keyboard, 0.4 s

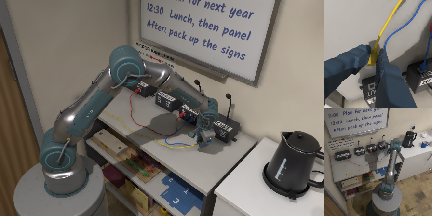R 208 831 927, 2 94 33, -35 -31 89, 15. Base. Camera 1663, 2 57 82, 100 -3 0

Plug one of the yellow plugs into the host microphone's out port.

> d51 f14 w23 q22 x14
